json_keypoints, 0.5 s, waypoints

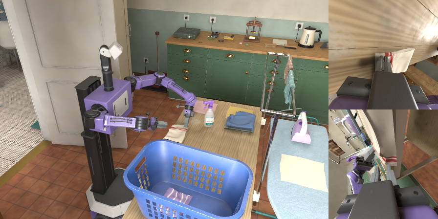R 367 216 827, 83 50 -26, -32 5 -95, 21. L 516 265 825, 1 -54 -84, 1 -84 54, 2. Base. Camera 967 -1387 2032, -30 79 -53, 94 35 -1
{"right": {"points": [267.3, 156.2, 858.0, 373.2, 215.0, 846.4, 360.2, 217.0, 808.1]}, "left": {"points": [514.7, 330.1, 925.9, 515.9, 255.8, 830.9, 515.6, 274.4, 819.0]}, "base": [0.0, 0.0, 0.000]}

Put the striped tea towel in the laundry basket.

{"right": {"points": [260.9, 153.1, 858.6, 367.7, 210.3, 847.1, 354.3, 213.4, 809.1]}, "left": {"points": [514.9, 330.5, 928.4, 516.2, 249.1, 838.1, 515.7, 281.9, 816.9]}}
